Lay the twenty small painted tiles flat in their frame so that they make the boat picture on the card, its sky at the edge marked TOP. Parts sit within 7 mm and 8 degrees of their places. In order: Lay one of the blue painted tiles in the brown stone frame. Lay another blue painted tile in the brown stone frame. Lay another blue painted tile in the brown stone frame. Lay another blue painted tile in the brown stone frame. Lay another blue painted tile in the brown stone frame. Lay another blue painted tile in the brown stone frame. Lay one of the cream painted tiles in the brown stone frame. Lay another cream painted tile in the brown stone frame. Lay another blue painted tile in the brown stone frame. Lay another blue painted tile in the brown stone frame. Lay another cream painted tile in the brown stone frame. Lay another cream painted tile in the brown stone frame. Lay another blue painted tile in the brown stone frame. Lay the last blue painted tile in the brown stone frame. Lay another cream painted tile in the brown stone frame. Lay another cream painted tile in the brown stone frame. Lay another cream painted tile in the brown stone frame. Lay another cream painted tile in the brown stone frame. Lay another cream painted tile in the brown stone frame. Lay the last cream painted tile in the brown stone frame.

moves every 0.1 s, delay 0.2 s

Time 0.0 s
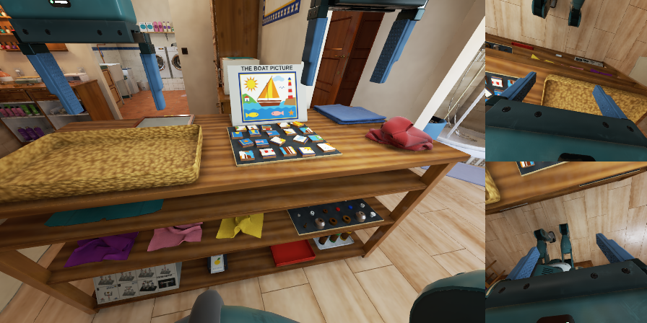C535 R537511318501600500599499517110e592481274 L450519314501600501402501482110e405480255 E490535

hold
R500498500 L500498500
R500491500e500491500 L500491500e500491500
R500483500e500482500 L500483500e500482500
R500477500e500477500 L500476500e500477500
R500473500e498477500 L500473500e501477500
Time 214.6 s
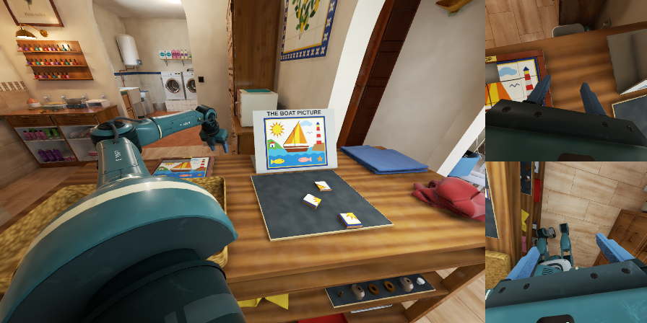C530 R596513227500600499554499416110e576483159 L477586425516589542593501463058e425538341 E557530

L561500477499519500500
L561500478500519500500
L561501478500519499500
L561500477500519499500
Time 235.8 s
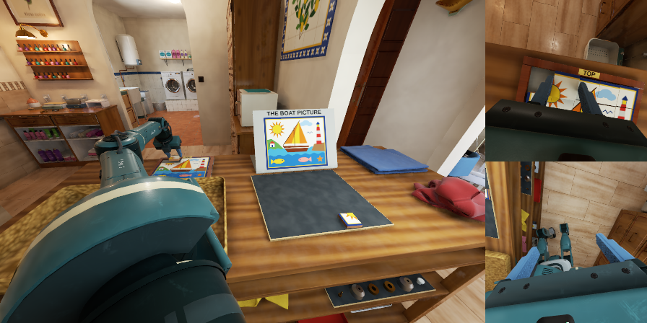C530 R596513227500600499554499416110e576483159 L409600438497589545600500506049e423545339 E557530

L500500500
L500500500
hold
hold
L500502500
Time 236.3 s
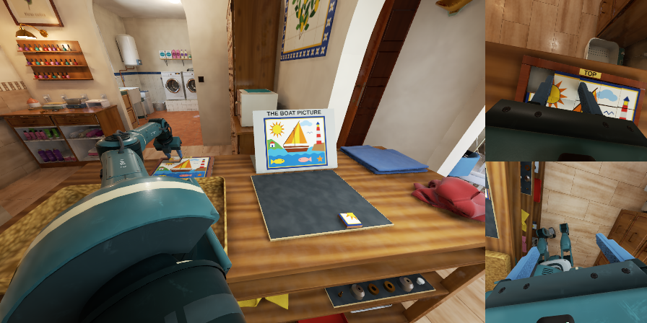C530 R596513227500600499554499416110e576483159 L410600438498589545600500506049e424545340 E557530

L500504499499499501500
L500505499
L501505500
L500504500
L500503500
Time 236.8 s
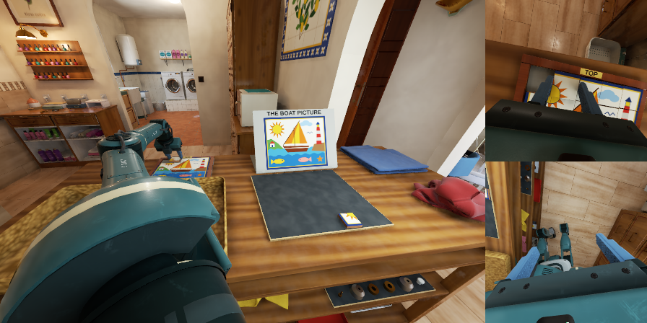C530 R596513227500600499554499416110e576483159 L410602438496590544600501506049e424545340 E557530

L500502499
L501501499
L501500499
hold
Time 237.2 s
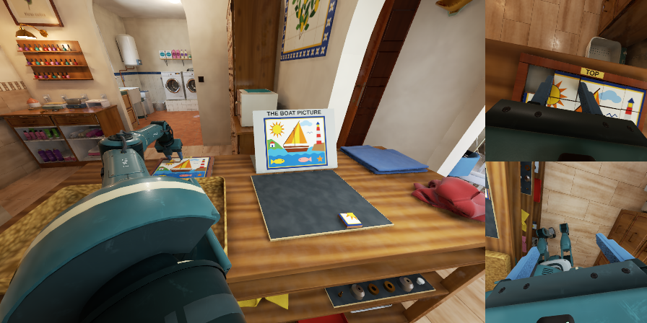C530 R596513227500600499554499416110e576483159 L410603438496590544600501506049e424545340 E557530

L501500500
hold
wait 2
L500499500500500500510
L500499500500500500509
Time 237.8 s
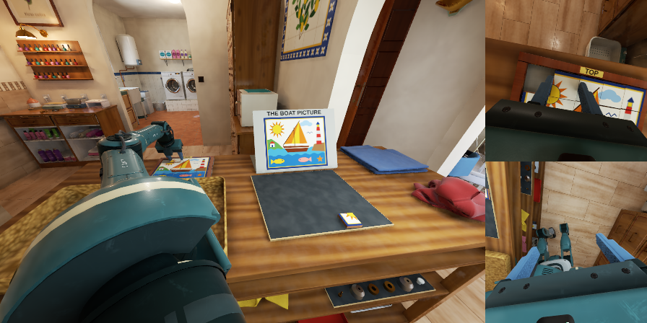C530 R596513227500600499554499416110e576483159 L410603437497590544600501506049e424545340 E557530

L500500500
hold
L500499500
L500494500
